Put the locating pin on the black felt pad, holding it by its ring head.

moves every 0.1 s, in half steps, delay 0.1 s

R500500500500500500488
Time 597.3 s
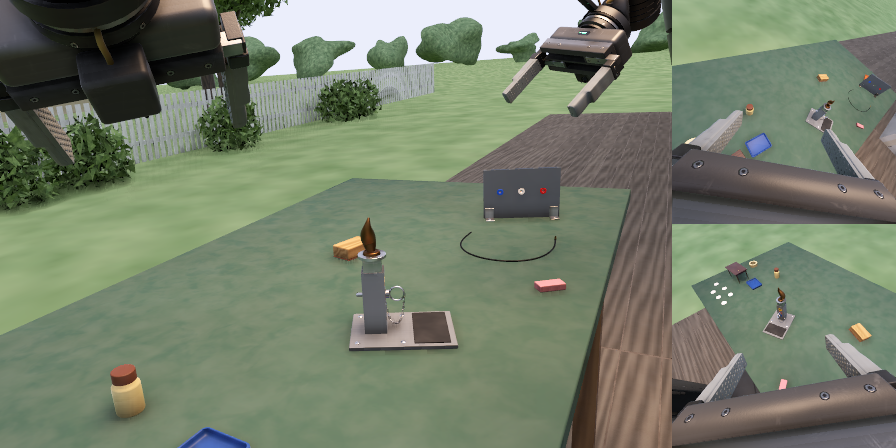C516 R570522451428563471454488588110e668503500 L466512350487560579596489525110e509491244

R492508491499504499500
R476524478497510497482
R458540462499518496500
R446554452497524494488
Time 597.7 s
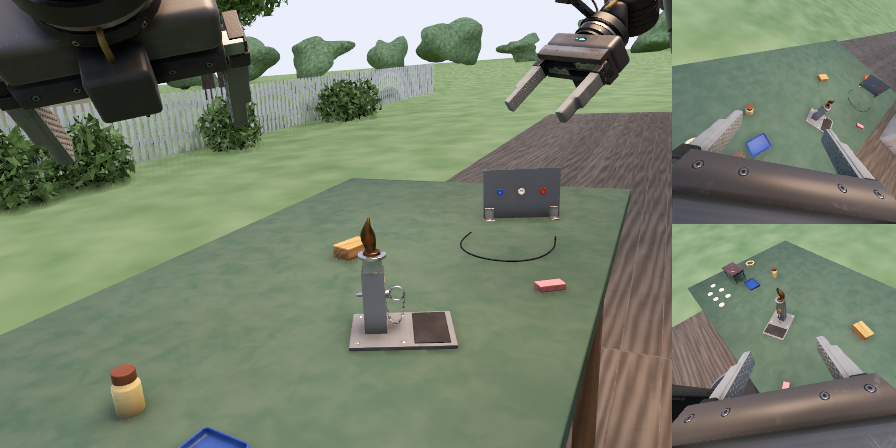C516 R567526448427563474458489590087e665503500 L466512350487560579596489525110e509491244

R439560445496526493500e377486491
R437562444496526493489e373468481
R439562448496526493500e370462469
R439564451496526493488e372466459
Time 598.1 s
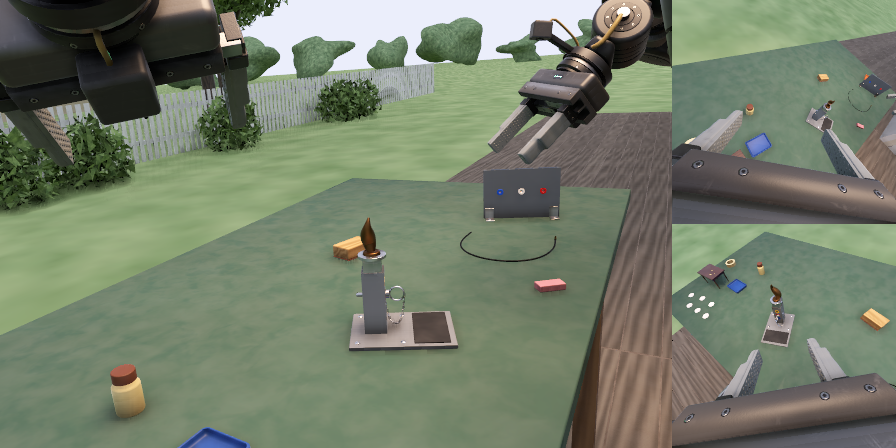C516 R553540435427567487477494597064e633499497 L466512350487560579596489525110e509491244

R436566456496526493500e374474450
R433566459496526493488e378472440
R431568463497526494500e388492436
R431568466497524494500
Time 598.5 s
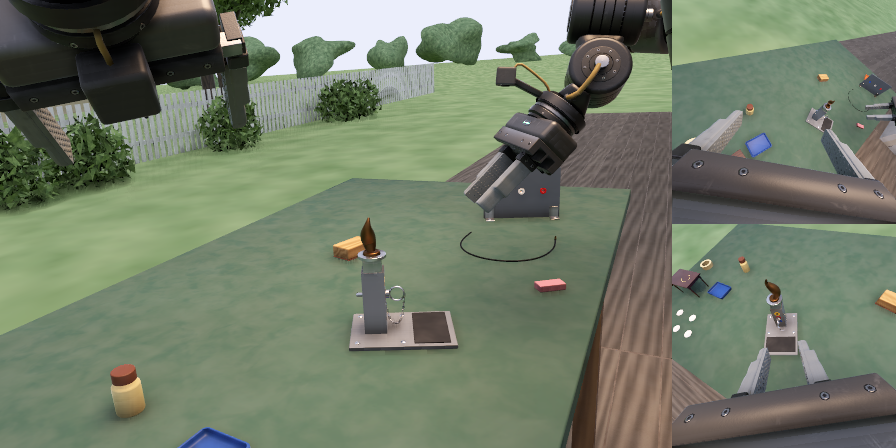C516 R541552427429570497493498600040e614495488 L466512350487560579596489525110e509491244

R437562472497522494500
R445550481497518494500
R462536487497512497500
R476524492499508499500
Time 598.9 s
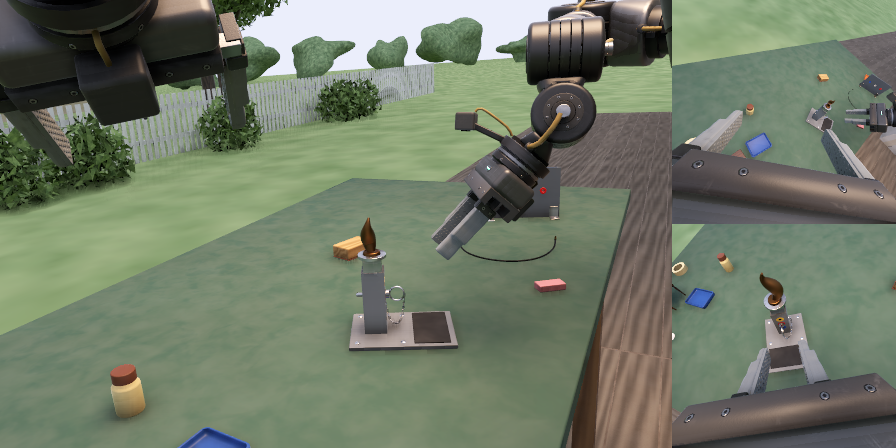C516 R528564422432573505507500600040e596500476 L466512350487560579596489525110e509491244

R489512497
R494504500
hold
R500500500
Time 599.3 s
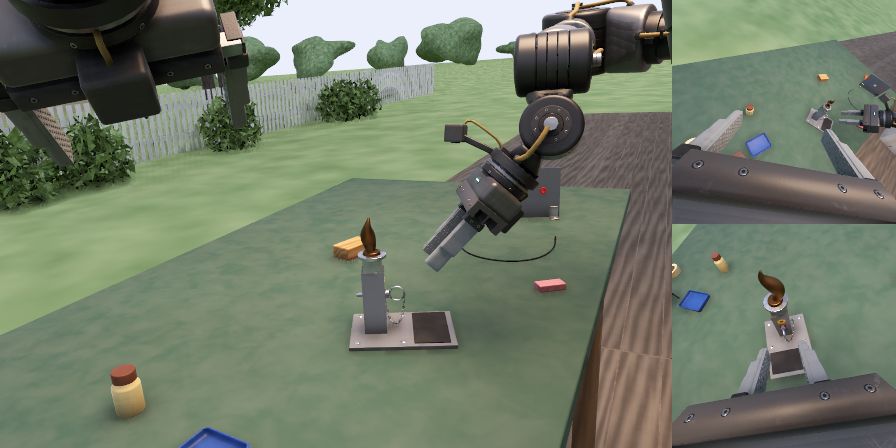C516 R525567421432573506509500600040e593502473 L466512350487560579596489525110e509491244

R501500501500500500496
R491510503
R476526504500500500488
R466538505
R463542505500502500492
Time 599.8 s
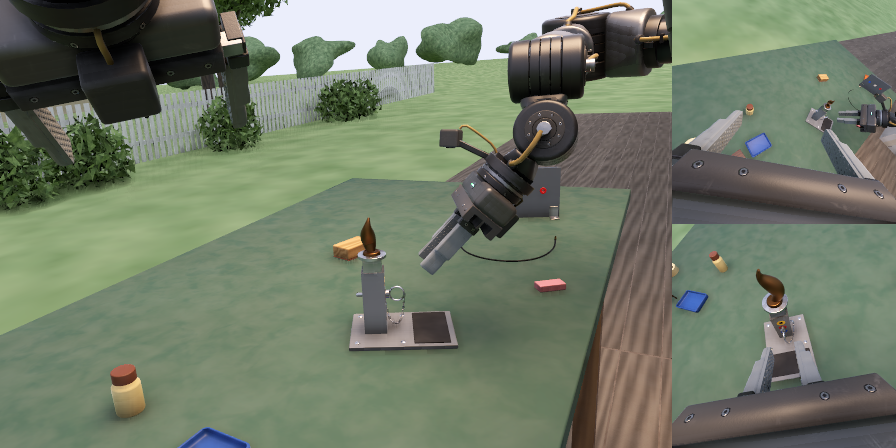C516 R522570421432573506509500600028e593508473 L466512350487559579596489525110e509491244

R467536504
R474528502500500500496
R482520501
R490512501
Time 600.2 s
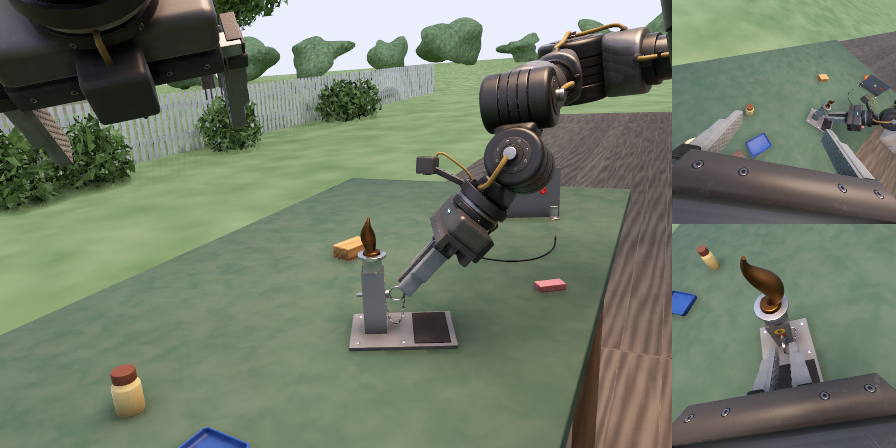C516 R516578422433574507510500599015e592514471 L466512350487560579596489525110e509491244

R496504501
R499500501
hold
R500500500499500501484
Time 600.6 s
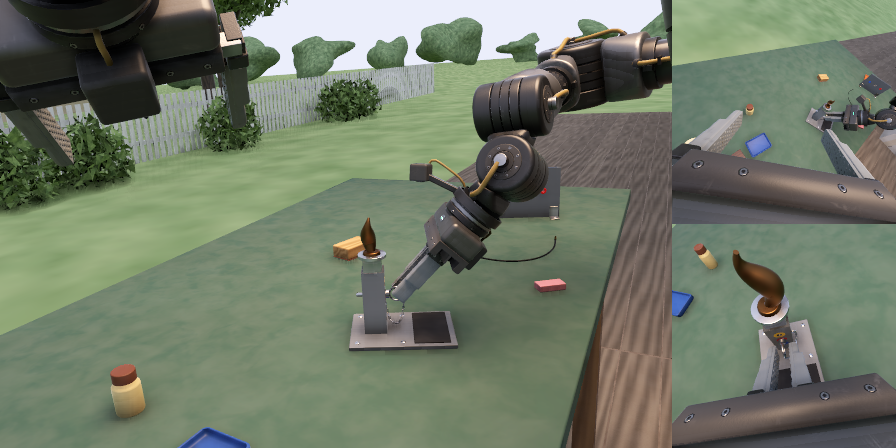C516 R515579422433573507510500599015e592514471 L466512350487560579596489525110e509491244

hold
R501500501500500500500
hold
hold
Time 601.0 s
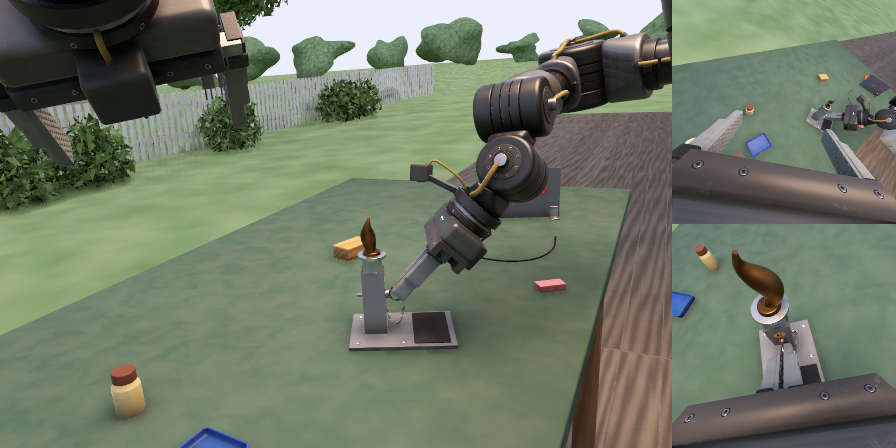C516 R515579422432573507510500600002e592515471 L466512350487560579596489525110e509491244

hold
hold
R508500500
R518500499
R531500498
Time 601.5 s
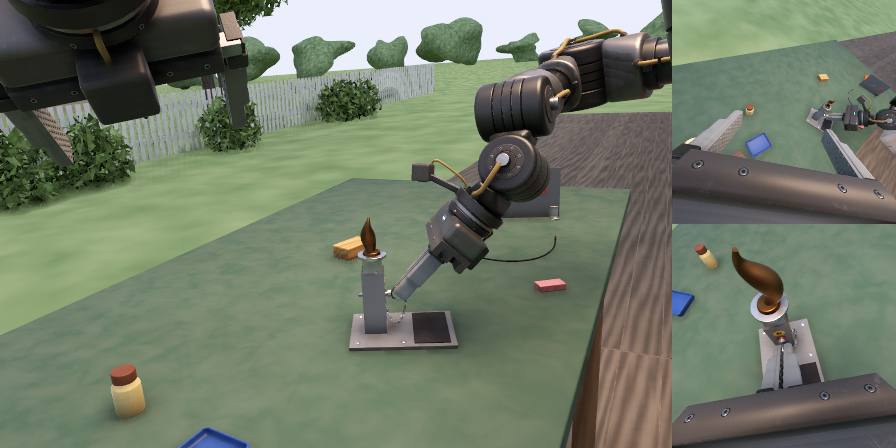C516 R516579422432573507510500600002e593515472 L466512350487560579596489525110e509491244

R540500495
R545500495
R541500497500498500500
R528502498499484496500
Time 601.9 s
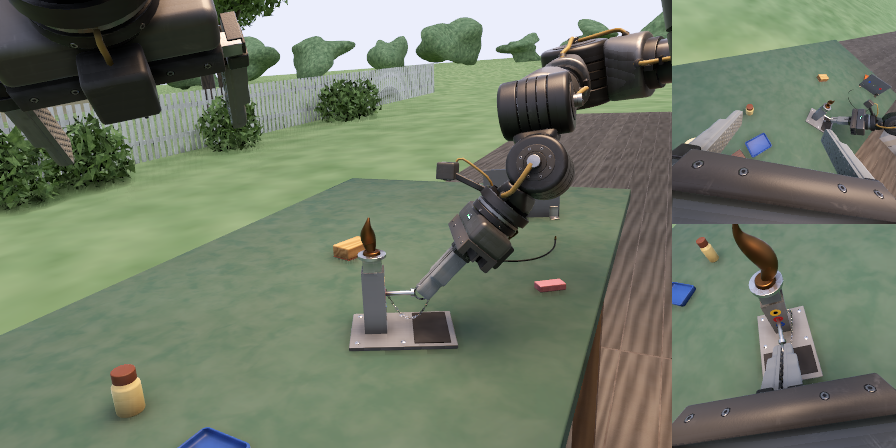C516 R525579421432573506509500600002e595514474 L466512350487559579596489524110e509491244

R516506499497470494500
R507506502496462493500
R506508506494462494500
R506508506494462494500
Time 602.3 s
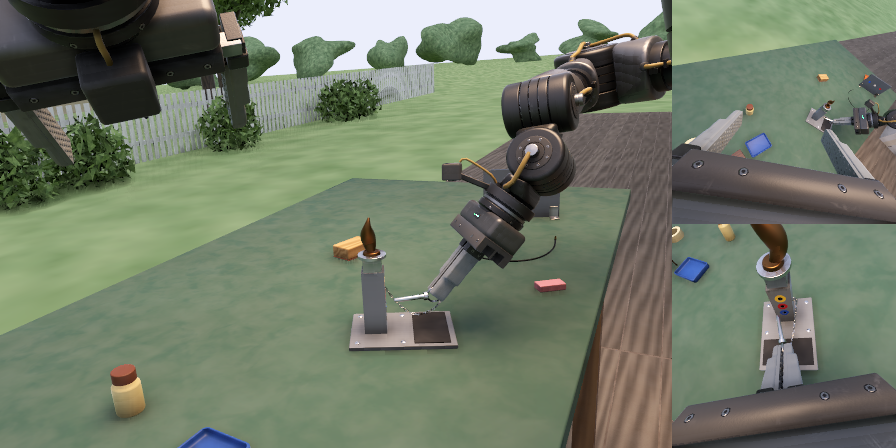C516 R527580422436576489486502599002e605518482 L466512350487560579596489524110e509491244

R504510504496462493500
R503510506496462493500
R503512509496462493500
R504512510496462493500
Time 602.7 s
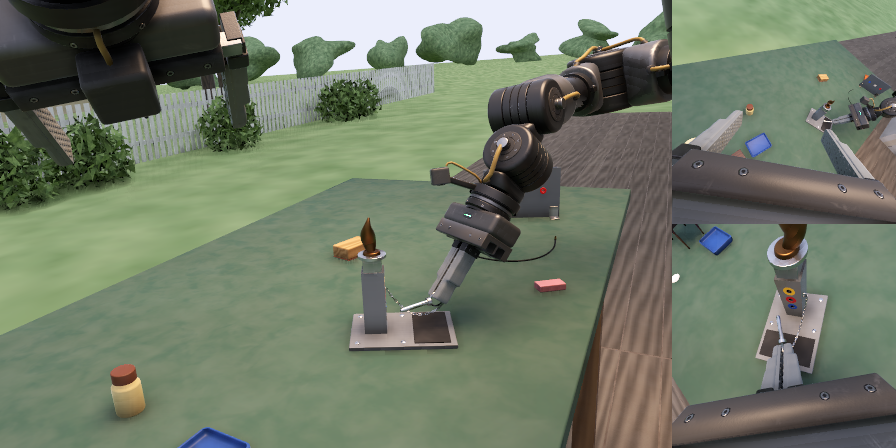C516 R528582423446579470459506591002e610519485 L466512350487559579596489525110e509491244

R504512507496462493500
R503512509496462493500
R501512507496462493500
R501510507496464493500
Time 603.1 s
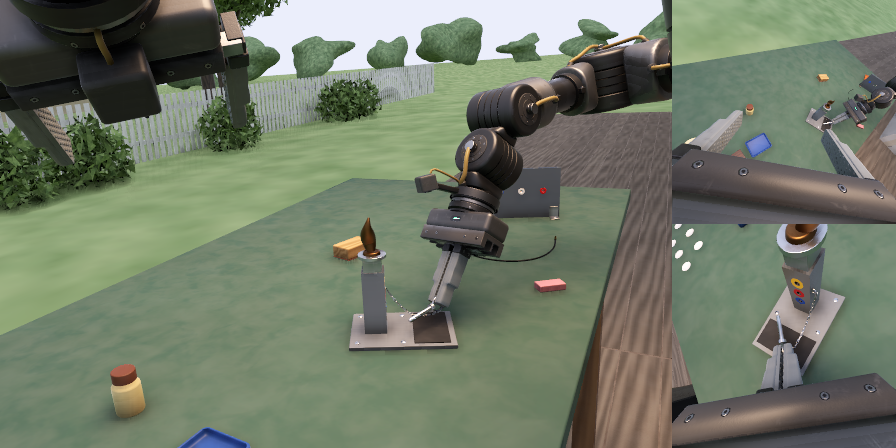C516 R529585425461580455436512576002e609517485 L466512350487560579596489525110e509491244

R501510507496464493500
R500510506496462493500
R501510504497462491500
R500506503499466493500
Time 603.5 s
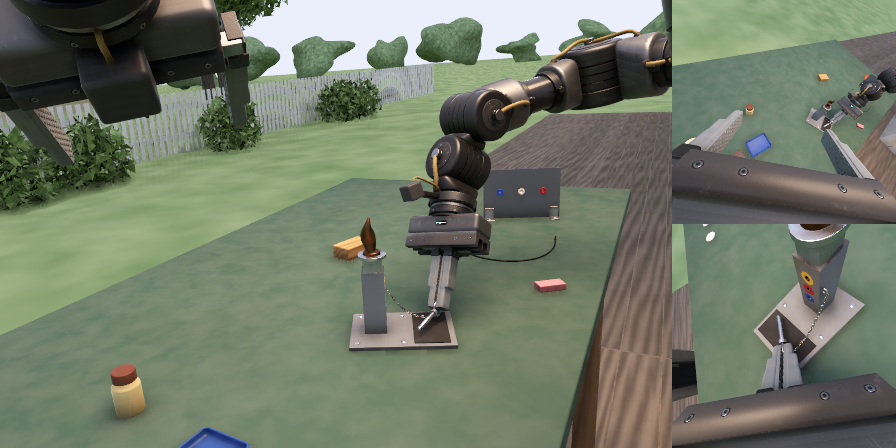C516 R529587426477580445420517558002e604515482 L466512350487560579596489525110e509491244

R500506503497470494500
R501506501499478496500
R500506500500484497500
hold
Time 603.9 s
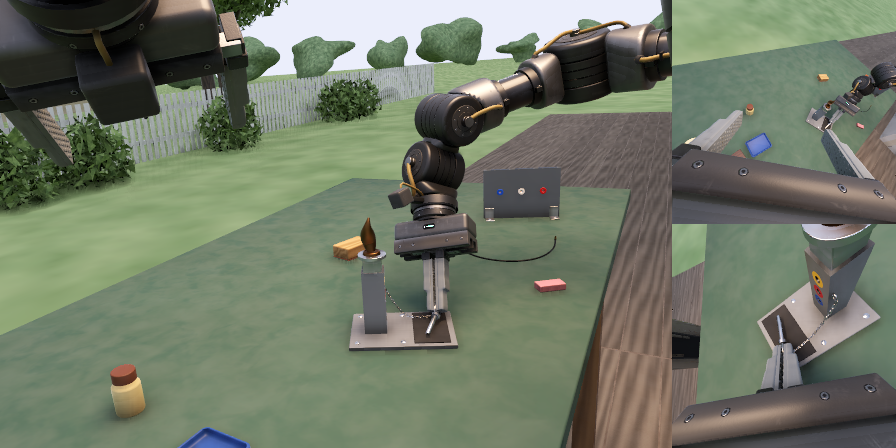C516 R529588426492580441411521540002e595511474 L466512350487560579596489525110e509491244

hold
R501502501500500500500
hold
hold
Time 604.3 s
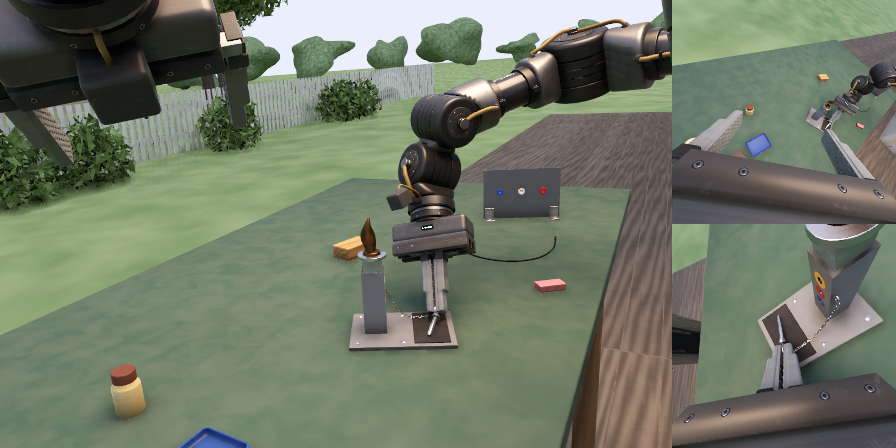C516 R529588426493580440410521539002e594511474 L466512350487560579596489525110e509491244

R500502500500500500512
hold
hold
R501502501
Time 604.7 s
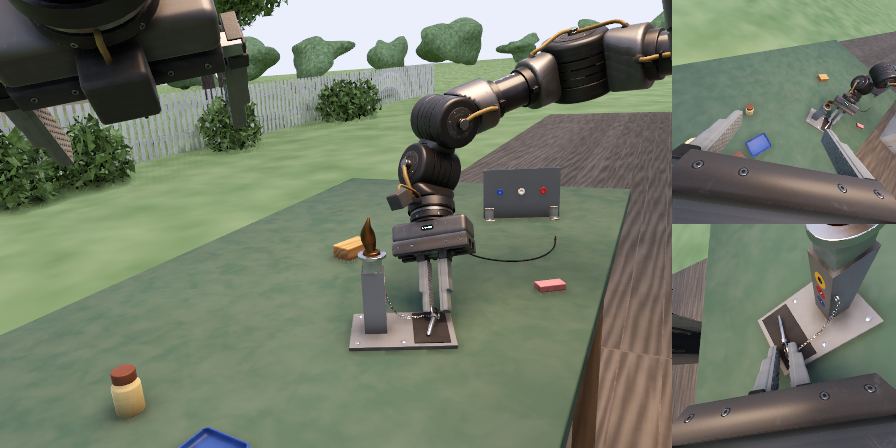C516 R529588426493580440410521539014e594511474 L466512350487559579596489525110e509491244

R501502501501500499518
R501498501
R500494503500500500523
R500484508
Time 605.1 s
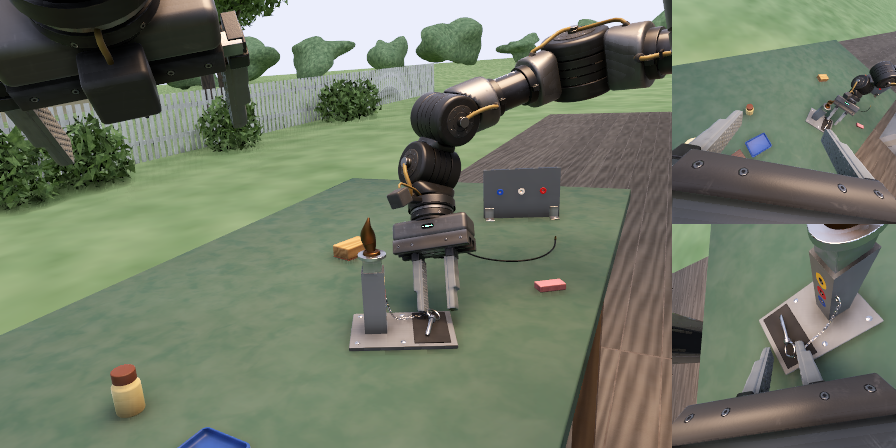C516 R529587426493580440410521539045e594510474 L466512350487559579596489525110e509491244

R501468516
R504440527
R506416538
R506400547
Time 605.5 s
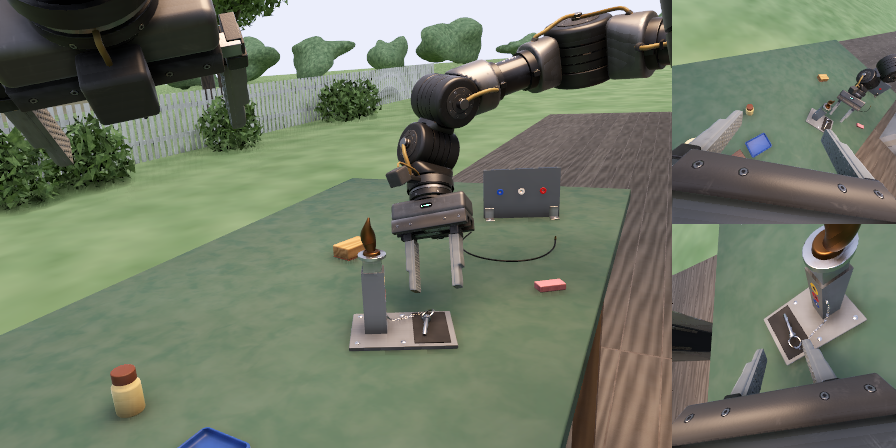C516 R529579430493580440410521539050e596505475 L466512350487560579596489525110e509491244

R506402547
R505420537
R502444526
R503470514
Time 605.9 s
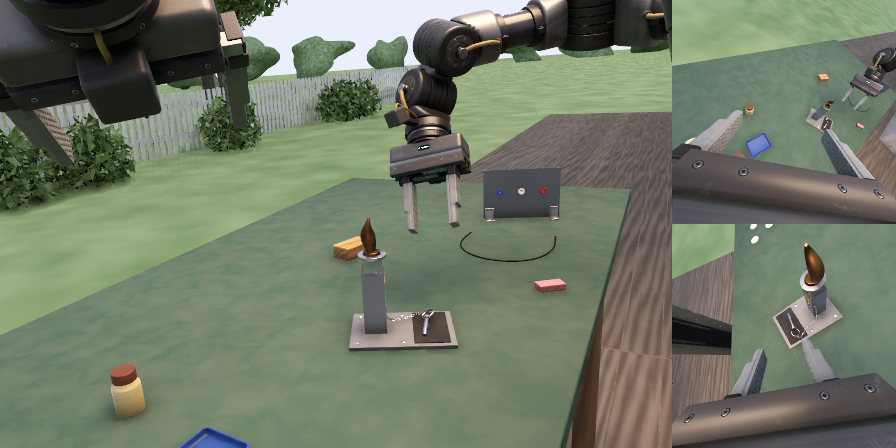C516 R530559440493580440410521539050e600490478 L466512350487559579596489525110e509491244

hold
hold
hold
hold
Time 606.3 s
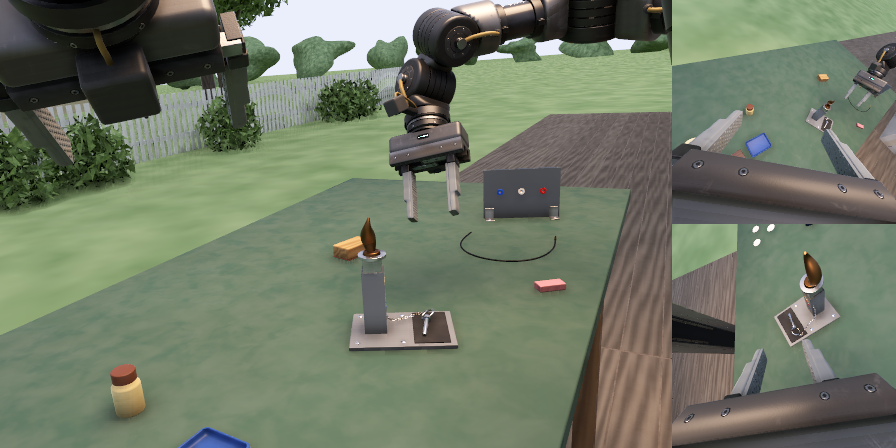C516 R530558440493580440410521539050e600489477 L466512350487560579596489525110e509491244

hold
hold
hold
hold
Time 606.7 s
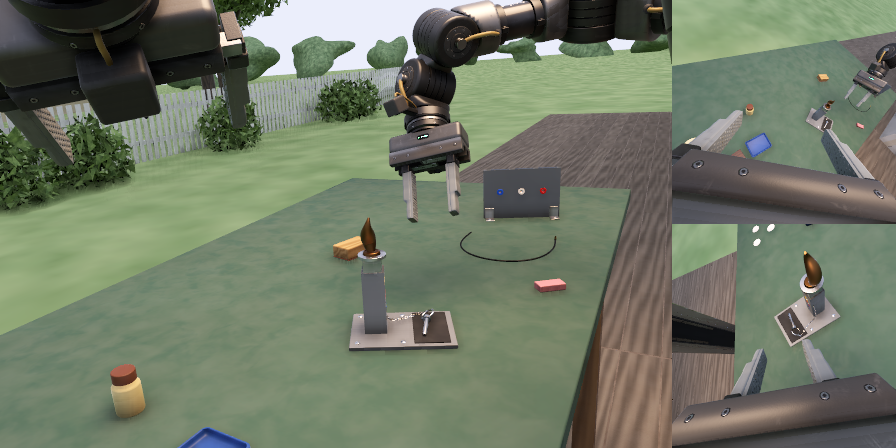C516 R530558440493580440410521539050e600489477 L466512350487560579596489525110e509491244

hold
hold
hold
hold
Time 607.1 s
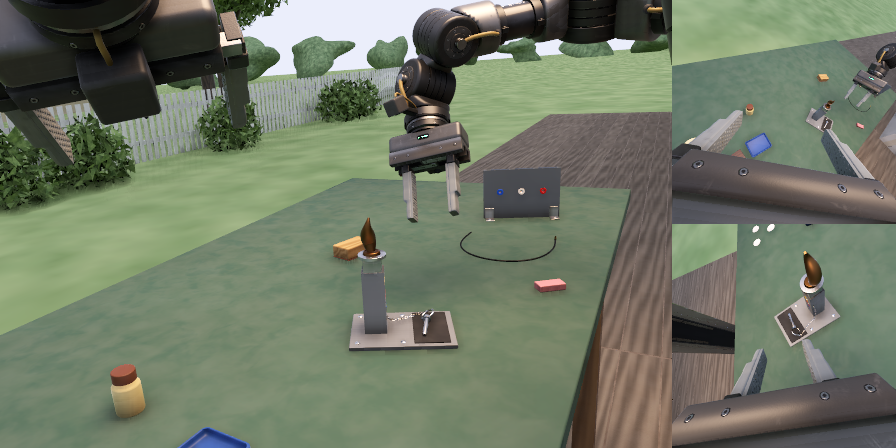C516 R530558440493580440410521539050e600489477 L466512350487560579596489525110e509491244

done
